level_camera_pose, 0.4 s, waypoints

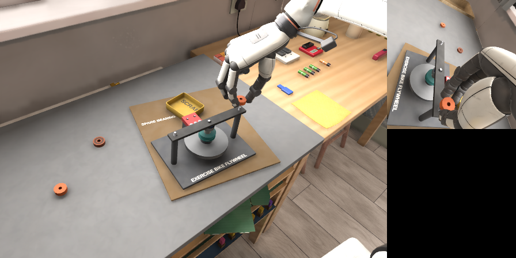R 161 479 610, -1 100 0, -98 -1 -19, 19, tips 20 43 177, 34 83 178, 8 84 178, -15 61 80, -31 60 73. Base. Camera 641, 5 70 71, 100 -7 0
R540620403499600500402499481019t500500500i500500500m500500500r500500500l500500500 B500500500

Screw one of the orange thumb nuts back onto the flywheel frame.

R541621402499600500402499481004t504517496i498490497m500495498r500501500l501500500
